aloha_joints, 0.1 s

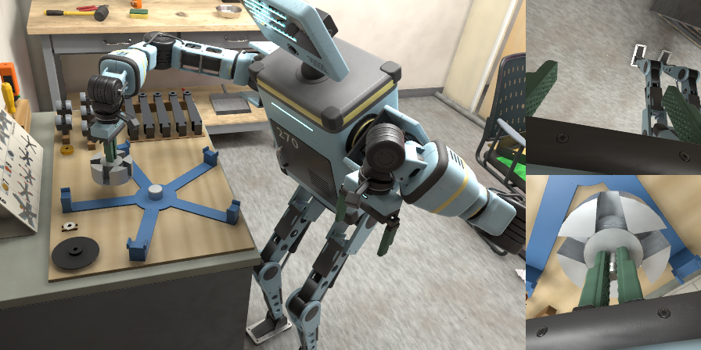R joints 122 48 -96 90 -85 89 -90, 551 -297 142, 1 0 -100, 75 67 1, 9. L joints 157 87 -98 129 -65 114 -132, 298 397 276, 0 0 -100, 0 -100 0, 110. Torso joints 432. Base. Camera 957 823 930, -54 -61 -58, -79 60 9
[2.737, 1.520, -1.718, 2.260, -1.132, 1.997, -2.307, 1.00, 2.131, 0.837, -1.679, 1.574, -1.486, 1.562, -1.568, 0.09, 0.432, 0.000, 0.000, 0.000]

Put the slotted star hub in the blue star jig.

[2.736, 1.521, -1.719, 2.262, -1.133, 1.997, -2.307, 1.00, 2.145, 0.850, -1.658, 1.789, -1.474, 1.573, -1.381, 0.00, 0.432, 0.000, 0.000, 0.000]
